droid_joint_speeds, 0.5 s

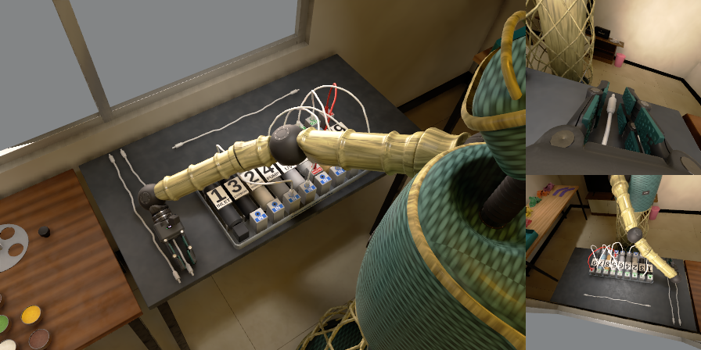R joints 64 -1 76 40 -39 -99 55, 648 181 30, -87 31 -38, 34 94 0, 26. Torso joints 830. Base. Camera 138 497 1295, 34 -47 -82, -80 -61 2

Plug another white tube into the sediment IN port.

[0.00, 0.01, 0.01, 0.01, 0.01, 0.02, -0.01, 1.00, 0.000, 0.000, 0.000, 0.000]
